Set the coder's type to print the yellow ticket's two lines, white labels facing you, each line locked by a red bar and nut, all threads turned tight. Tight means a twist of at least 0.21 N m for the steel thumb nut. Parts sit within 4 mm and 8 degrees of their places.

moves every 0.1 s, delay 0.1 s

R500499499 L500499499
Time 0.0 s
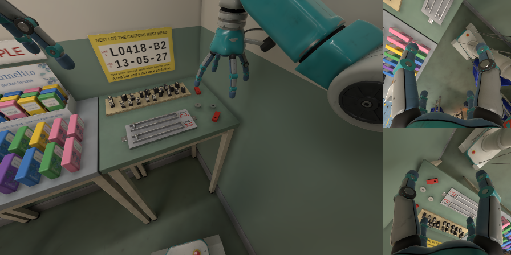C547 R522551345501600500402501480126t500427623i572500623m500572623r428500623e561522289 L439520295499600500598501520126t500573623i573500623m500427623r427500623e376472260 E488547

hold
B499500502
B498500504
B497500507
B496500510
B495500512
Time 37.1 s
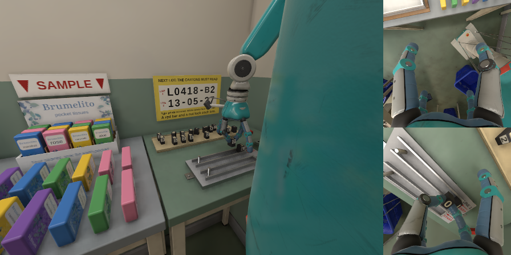C522 R535558359500600500591500541010t500488622i575500622m500512622r425500622e571443347 L413490229500600500551501586126t500573623i573500623m500427623r427500623e396463164 E440522

R501499500
hold
hold
hold
hold
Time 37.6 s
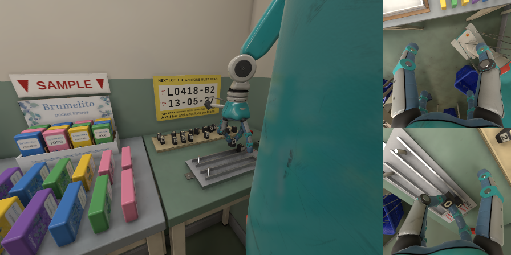C522 R535558359500600500591500541010t500488622i575500622m500512622r425500622e571443347 L413490229500600500551501586126t500573623i573500623m500427623r427500623e396463164 E440522

hold
R500500499500501500500
R500503498
R500507498500501500500m500482489
R500511499
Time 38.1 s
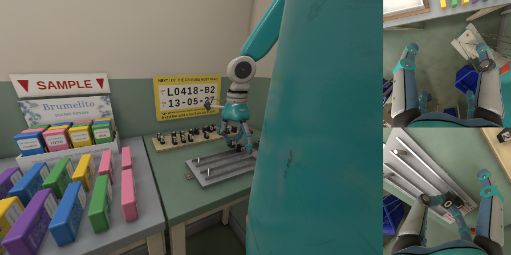C522 R535560359500600500592500540010t500488622i575500622m500512622r425500622e572445348 L413490229500600500551501586126t500573623i573500623m500427623r427500623e396463164 E440522

R501513500
R501513500
R501510500
R500506500
hold
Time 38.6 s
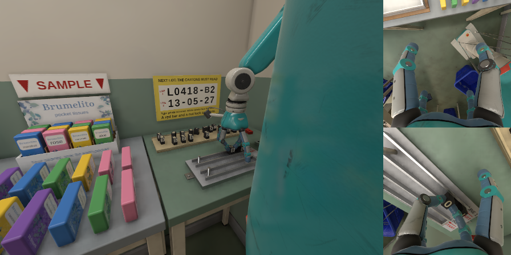C522 R535566359500600500592500540010t500488622i575500622m500512622r425500622e578455350 L413490229500600500551501586126t500573623i573500623m500427623r427500623e396463164 E440522

R500500500
hold
hold
R501499500t500510494m500485492
Rt500504498m500495497
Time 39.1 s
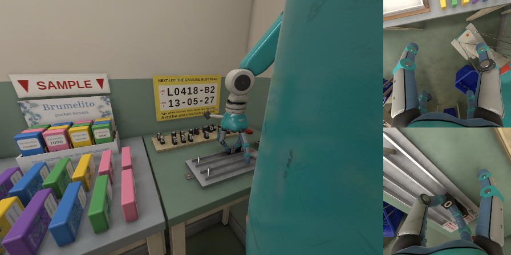C522 R535566359500600500592500540010t500488622i575500622m500512622r425500622e578456350 L413490229499600500551501586126t500573623i573500623m500427623r427500623e396463164 E440522

Rt500499500m500501500
Rt500498500m500502500
Rt500497500m500503500
Rt500496500m500504500
Rt500495501i510500495m500506501r490500495
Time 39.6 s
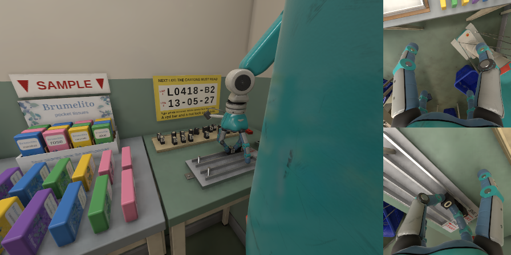C522 R535566359500600500592500540017t500484622i575500622m500515622r425500622e578456350 L413490229500600500551501586126t500573623i573500623m500427623r427500623e396463164 E440522

Rt500495501i514500492m500506501r488500494
Ri512500493m500506502r486500491
Ri510500493m500507501r489500492
R501499500t500499500i508500495m500507502r491500493
R501493500i506500496m500507502
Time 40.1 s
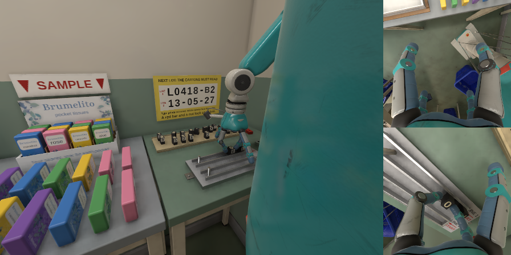C522 R534566359501600500592499540026t500479623i591500612m500519622r408500612e578456350 L413490229500600500551501586126t500573623i573500623m500427623r427500623e396463164 E440522

R501487500i505500496m500507502r496500497
R496487502500495501500m500502500
R491491506500488501500m500498499
R483496515500478500500
R477498522500468500500
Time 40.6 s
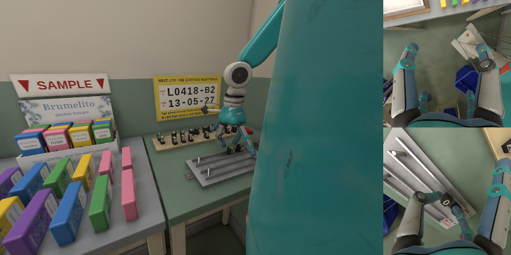C522 R530562362500600500583500556030t500479623i596500609m500523623r404500609e578455350 L413490229500600500551501586126t500573623i573500623m500427623r427500623e396463164 E440522

R471499526500461500500e528576509
R466499528500456500500m500499500
R461499529501451500500
R460499531501448500500
R463498530500452500500
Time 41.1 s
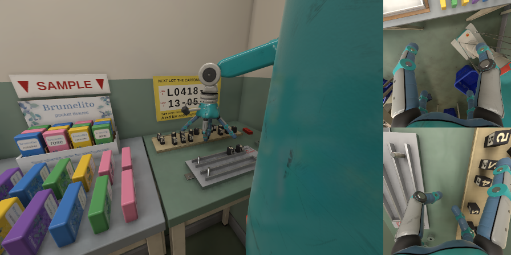C522 R511562378500600500513500599029t500479623i596500608m500522623r404500609e578490356 L413491229500600500551501586126t500573623i573500623m500427623r427500623e396463164 E440522

R469498526500459500500
R477498518501469501500
R486499511501480501500
R494499506501490500500
R498499502
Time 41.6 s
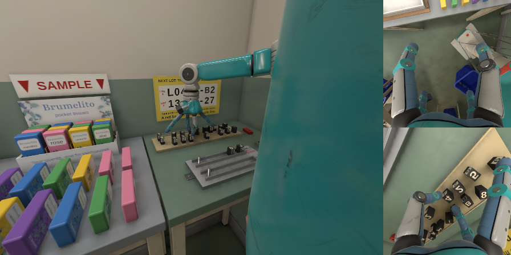C522 R500562387500600500464500593029t500479623i596500608m500521623r404500609e566498359 L413490229499600500551501586126t500573623i573500623m500427623r427500623e396463164 E440522

R500498500
hold
hold
hold
hold
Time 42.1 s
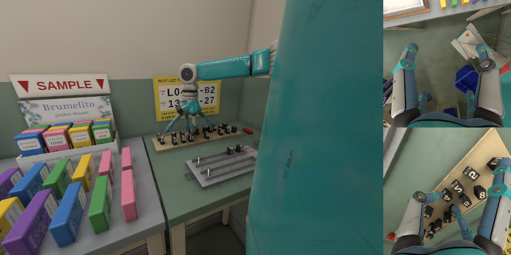C522 R500562387500600501464500593029t500479623i596500608m500521623r404500609e566498359 L413490229500600500551501586126t500573623i573500623m500427623r427500623e396463164 E440522

hold
hold
R502501501
R502504501
R502508501
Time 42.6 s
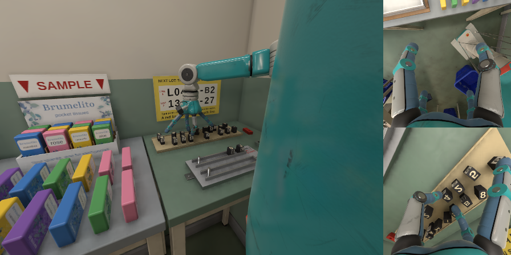C522 R501563388500600501464500593029t500479623i596500608m500521623r404500609e566498359 L413490229500600500551501586126t500573623i573500623m500427623r427500623e396463164 E440522

R501510500
R500509499
R500506499
R501502500
R501500500
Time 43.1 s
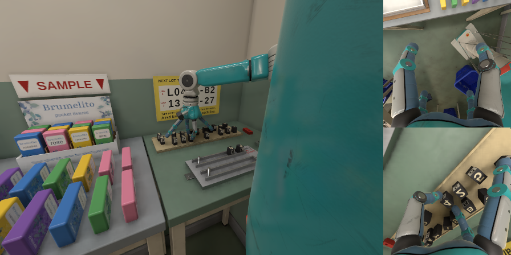C522 R501568388500600500464500593029t500479623i596500608m500521623r404500609e565500358 L413491229500600500551501586126t500573623i573500623m500427623r427500623e396463164 E440522

hold
hold
Rt500504500m500496500
hold
Rt500504500m500496500
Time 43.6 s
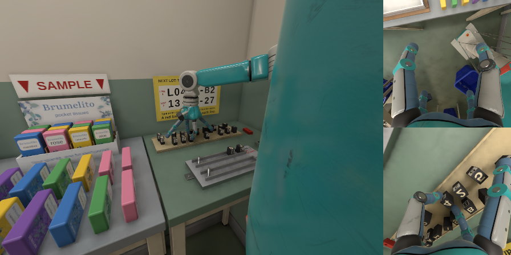C522 R501568388500600501464500593024t500482623i596500608m500519623r404500609e565500358 L413490229500600500551501586126t500573623i573500623m500427623r427500623e396463164 E440522

Rt500503499m500494498
Rt500511495i496500503m500484492r504500503
Rt500503499i500500501m500496499r501500500
Rt500508496i497500503m500490495r503500502
Rt500514493i496500503m500482490r504500503
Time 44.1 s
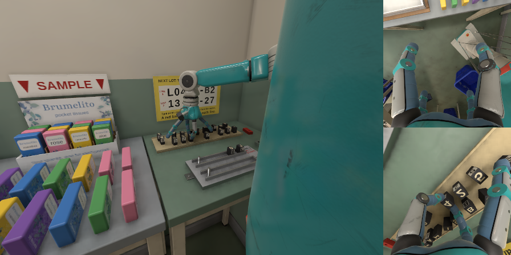C522 R501568388500600501464500593018t500484623i595500610m500516622r406500610e565500358 L413490229500600500551501586126t500573623i573500623m500427623r427500623e396463164 E440522

R501495500i495500504m500481489
R501488500t500512493i495500504m500482490r505500504
R500482499t500511494i494500504m500483491r506500504
R500479499r506500504
R502481497t500510495i494500504r506500504
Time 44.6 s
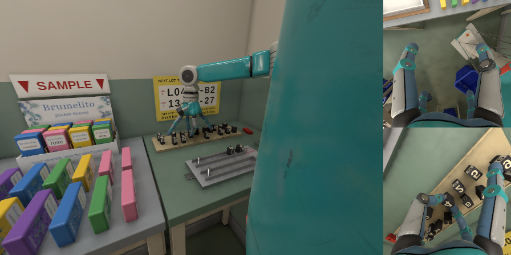C522 R501561388500600501464500593017t500486622i586500616m500516622r414500616e566497359 L413491229500600500551501586126t500573623i573500623m500427623r427500623e396463164 E440522

R506487495i494500503m500484492r506500503
R512494488i494500503r506500503
R519497481500499500500i494500503r505500503
R527498474i495500503m500485492
R533498468500498500500t500510495i496500502r503500502
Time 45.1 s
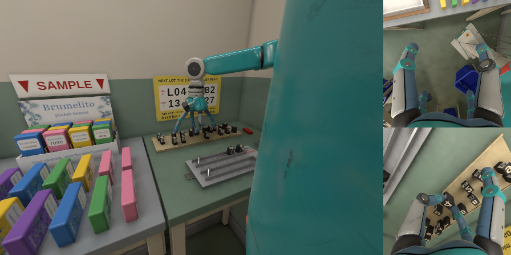C522 R509558380500600501463499593017t500485622i578500620m500516622r421500620e576489357 L413491229500600500551501586126t500573623i573500623m500427623r427500623e396463164 E440522

R536499465t500509495m500486493r504500502
R537499464499498500500e514436487
R534499465
R528499469499499500500
R521499477500499500500
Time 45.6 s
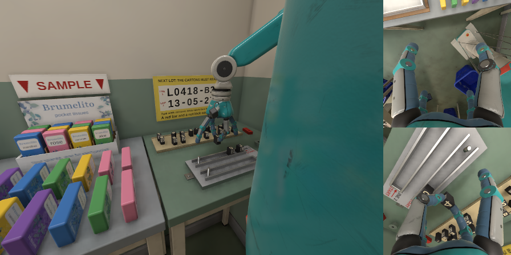C522 R526558361500600500460500592017t500485622i576500622m500516622r425500622e578456350 L413490229500600500551501586126t500573623i573500623m500427623r427500623e396463164 E440522

R514499486500499500500t500510495m500485492
R508499493
hold
R501498500
hold
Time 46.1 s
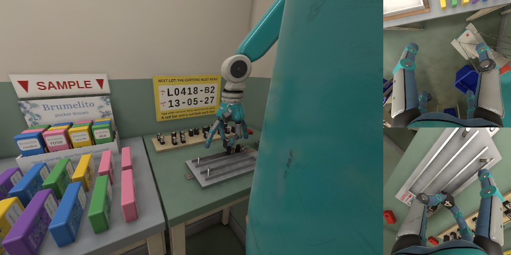C522 R530558357500600500459500591017t500485622i576500622m500515622r425500622e574448348 L413490229500600500551501586126t500573623i573500623m500427623r427500623e396463164 E440522

hold
hold
Ri506500497r493500497
Ri515500491r485500491
Ri516500490r484500490
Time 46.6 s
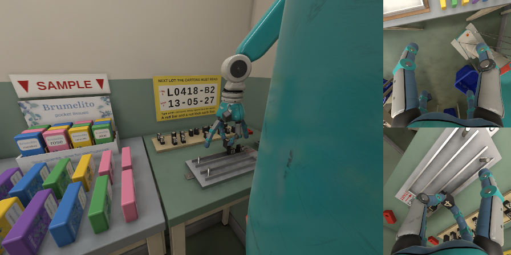C522 R531558357501600500459500591017t500485622i581500619m500515622r419500619e574448348 L413490229500600500551501586126t500573623i573500623m500427623r427500623e396463164 E440522

Ri515500490r487500491
Ri511500491r489500491
hold
Ri503500496
Ri505500495
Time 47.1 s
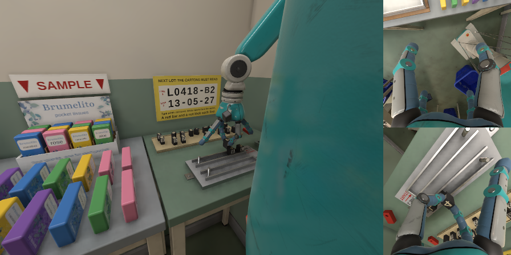C522 R531558357501600500459500591017t500485622i595500609m500515622r403500607e574448348 L413490229500600500551501586126t500573623i573500623m500427623r427500623e396463164 E440522

hold
hold
R501501499
R501504499
R501508500500501501500
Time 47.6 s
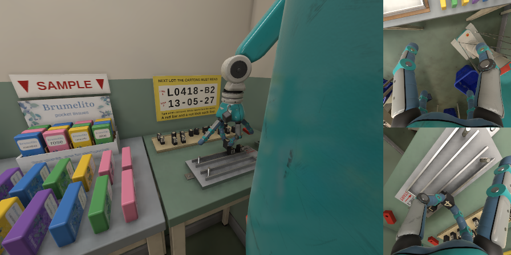C522 R531559357501600500459500591017t500485622i599500606m500515622r402500607e575449349 L413490229500600500551501586126t500573623i573500623m500427623r427500623e396463164 E440522

R501511500
R501513500
R501513500
R504509501
R507504502
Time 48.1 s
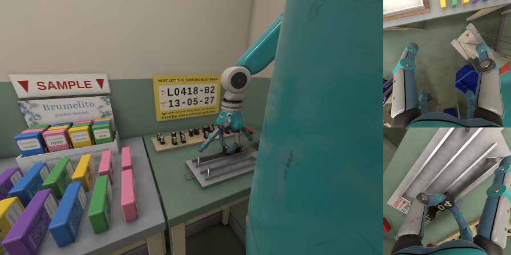C522 R531566357500600500460500592017t500485622i599500605m500515622r402500607e580459351 L413490229500600500551501586126t500573623i573500623m500427623r427500623e396463164 E440522

R511501504
R514500506
R513499506
R509499504
hold
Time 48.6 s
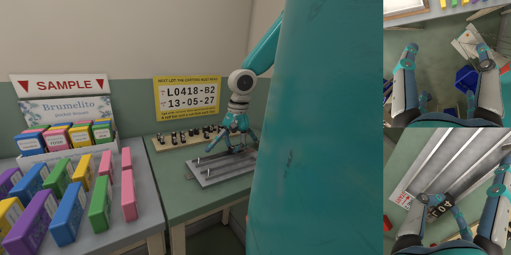C522 R537567360500600500460500592017t500485622i599500605m500515622r402500607e577454350 L413490229500600500551501586126t500573623i573500623m500427623r427500623e396463164 E440522

R502500500
hold
hold
hold
Rt500505498i501500499m500492497
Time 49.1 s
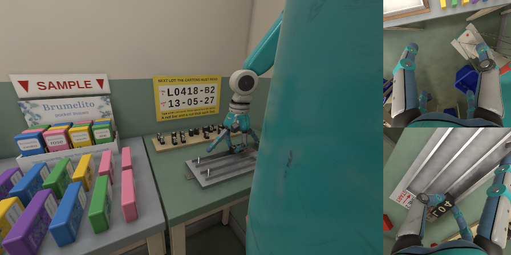C522 R537567360500600500460500592017t500485622i599500605m500515622r402500607e577454350 L413490229500600500551501586126t500573623i573500623m500427623r427500623e396463164 E440522

Rt500501500i501500500m500499500
Rt500498500m500501500
Rt500497500m500503500
Ri499500501
Rt500498500i499500501
